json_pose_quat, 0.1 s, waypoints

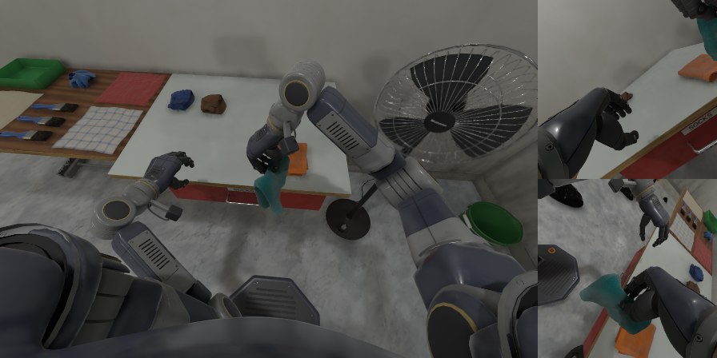R 414 28 1001, 0 -28 -96, 0 96 -28, 4, tips 16 40 123, 21 60 126, 3 58 126, -13 53 121, -28 54 109. L 423 280 937, 49 -7 -87, -86 13 -50, 36, tips 15 -21 124, 21 -72 126, 4 -72 125, -12 -73 122, -27 -75 110. Base. Head 5 57. Camera 105 6 1432, 54 5 -84, 9 -100 0
{"right": {"position": [0.414, 0.028, 1.001], "rotation": [0.001, 0.000, -0.990, 0.141], "gripper": 0.004, "thumb": [0.016, 0.040, 0.123], "index": [0.021, 0.060, 0.126], "middle": [0.003, 0.058, 0.126], "ring": [-0.013, 0.053, 0.121], "little": [-0.028, 0.054, 0.109]}, "left": {"position": [0.423, 0.280, 0.937], "rotation": [0.170, -0.631, 0.732, -0.194], "gripper": 0.036, "thumb": [0.015, -0.021, 0.124], "index": [0.021, -0.072, 0.126], "middle": [0.004, -0.072, 0.125], "ring": [-0.012, -0.073, 0.122], "little": [-0.027, -0.075, 0.110]}, "base": [0.000, 0.000, 0.000], "head": [0.086, 0.994]}

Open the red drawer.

{"right": {"position": [0.412, 0.027, 1.002], "rotation": [0.000, 0.000, -0.990, 0.141], "gripper": 0.000, "thumb": [0.018, 0.060, 0.114], "index": [0.020, 0.044, 0.120], "middle": [0.004, 0.051, 0.122]}, "left": {"position": [0.422, 0.281, 0.939], "rotation": [0.166, -0.628, 0.735, -0.194], "little": [-0.027, -0.076, 0.110]}, "head": [0.074, 0.994]}
